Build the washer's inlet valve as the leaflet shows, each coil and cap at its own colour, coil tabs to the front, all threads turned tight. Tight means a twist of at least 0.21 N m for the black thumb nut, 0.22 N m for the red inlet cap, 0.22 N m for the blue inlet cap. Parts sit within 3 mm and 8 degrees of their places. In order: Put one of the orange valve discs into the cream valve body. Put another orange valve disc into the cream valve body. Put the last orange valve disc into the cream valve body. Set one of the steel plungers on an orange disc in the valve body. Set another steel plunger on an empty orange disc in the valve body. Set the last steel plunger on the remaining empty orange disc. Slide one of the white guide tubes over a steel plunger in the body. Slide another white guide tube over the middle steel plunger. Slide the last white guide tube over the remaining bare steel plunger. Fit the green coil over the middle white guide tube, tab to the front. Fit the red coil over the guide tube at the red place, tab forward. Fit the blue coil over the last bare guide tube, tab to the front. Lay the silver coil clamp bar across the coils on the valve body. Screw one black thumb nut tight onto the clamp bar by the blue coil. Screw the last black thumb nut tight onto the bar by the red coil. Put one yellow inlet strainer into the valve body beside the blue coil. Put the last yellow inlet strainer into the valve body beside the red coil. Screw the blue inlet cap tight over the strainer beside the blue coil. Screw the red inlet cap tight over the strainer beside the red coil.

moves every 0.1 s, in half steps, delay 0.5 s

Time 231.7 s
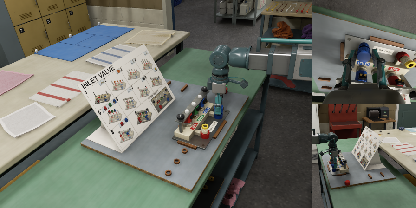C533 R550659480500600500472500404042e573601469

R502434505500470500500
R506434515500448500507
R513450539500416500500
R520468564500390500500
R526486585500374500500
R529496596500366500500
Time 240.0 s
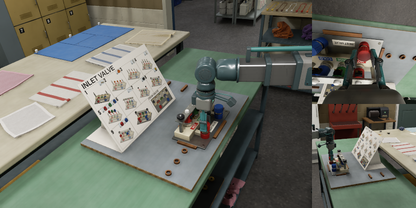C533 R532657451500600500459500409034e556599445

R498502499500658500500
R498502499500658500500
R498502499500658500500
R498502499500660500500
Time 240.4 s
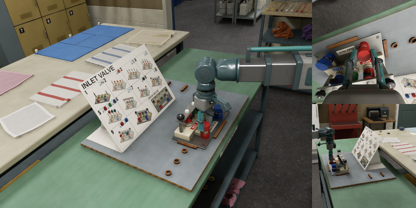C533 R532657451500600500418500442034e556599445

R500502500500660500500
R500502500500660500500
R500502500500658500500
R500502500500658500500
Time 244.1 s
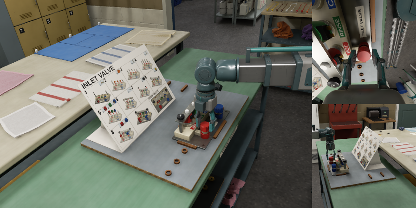C533 R532658451500600500586500448042e556600445

R500500500500342500500
R500500500500342500500
R500500500500342500500
R500500500500342500500
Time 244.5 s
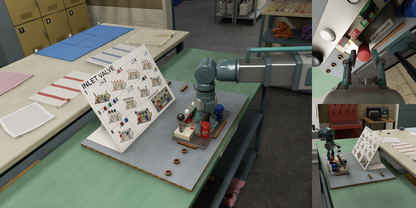C533 R532658451500600500594500534042e556600445

R500500500500342500500
R500500500500342500500
R500500500500340500500
R500500500500340500500
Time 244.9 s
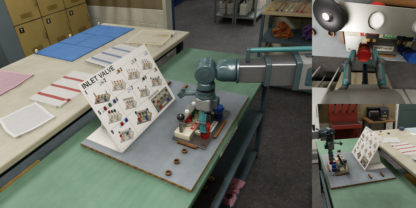C533 R532658451500600500533500595042e556600445

R500500500500340500500
R500500500500342500500
R500500500500342500500
R500500500500342500500
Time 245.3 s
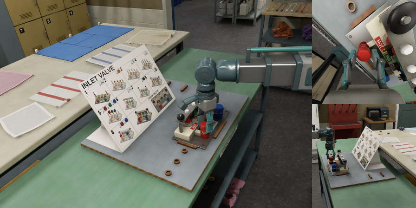C533 R532658451500600500447500585042e556600445

R500500500500342500500
R500500500500346500500
R500500500500376500500
R500500500500414500481
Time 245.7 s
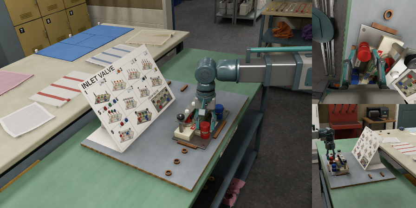C533 R532658451500600500401500512042e556600445

R500500500500466500500
R500500500500512500500
R500500500500568500500
R500500500500612500500
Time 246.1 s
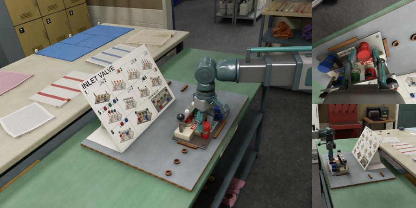C533 R532658451500600500428500431042e556600445

R500500500500642500500
R500500500500654500500
R500500500500658500500
R500500500500658500500
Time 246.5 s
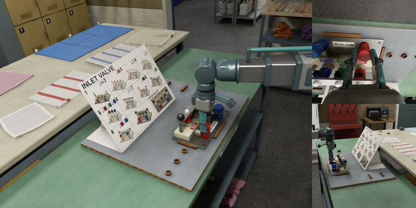C533 R532658451500600500453500412035e556600445

R500500500500658500500
R500500500500658500500
R500500500500658500500
R500502500500660500500
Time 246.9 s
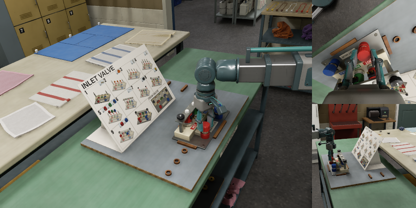C533 R532658451500600500408500461034e556600445

R500502500500660500500
R500502500500660500500
R500502500500658500500
R500502500500658500500
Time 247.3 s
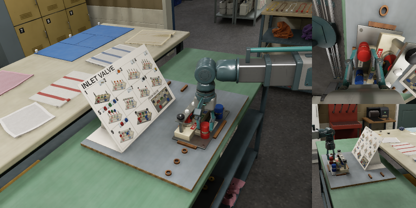C533 R532658451500600500412500547034e556600445

R500502500500658500500
R500502500500660500500
R500502500500660500500
R500504500500660500500
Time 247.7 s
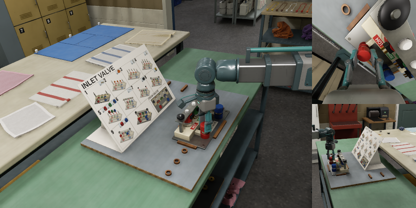C533 R532658451500600500481500598034e556600445

R500504500500658500500
R500504500500658500500
R500504500500658500500
R500504500500660500500
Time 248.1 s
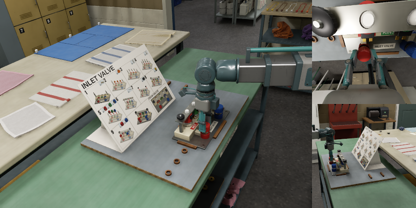C533 R532658451500600500564500577034e556600445

R500504500500660500500
R500504500500660500500
R500504500500658500500
R500504500500650500500
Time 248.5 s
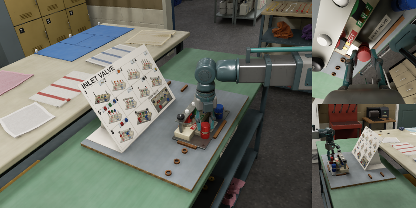C533 R532658451500600500600500499034e556600445

R500504500500610500500
hold
R500504500500524500500
hold
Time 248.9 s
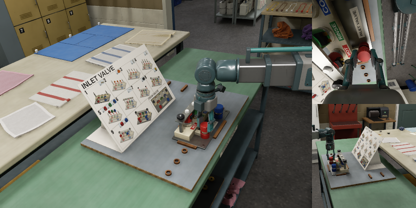C533 R532658451500600500561500421034e556600445

hold
hold
R500504500500500500510
R500502500500490500508
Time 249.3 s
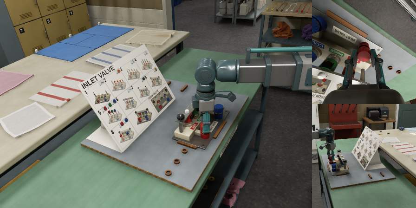C533 R532658451500600500499500400034e556600445

R500502500500450500500
R500502500500402500500
R500500500500364500500
R500498500500348500500
R498500499500342500500
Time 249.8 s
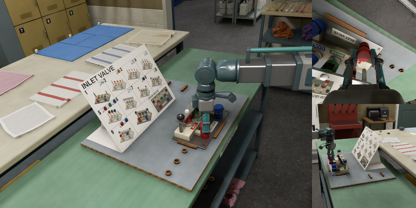C533 R532658451500600500495500400034e556600445

R500500500500342500500
R500500500500342500500
R500500500500342500500
R500500500500342500500
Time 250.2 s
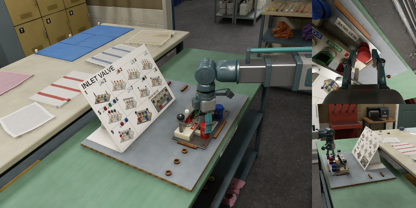C533 R532658451500600500536500407042e556600445

R500500500500340500500
R500500500500340500500
R500500500500342500500
R500498500500342500500
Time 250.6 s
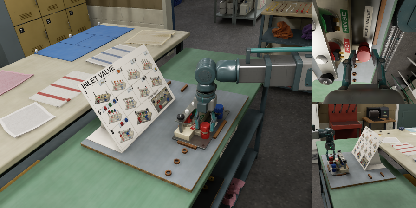C533 R532658451500600500595500469042e556600445

R500498500500342500500
R500500500500340500500
R500500500500342500500
R500500500500342500500
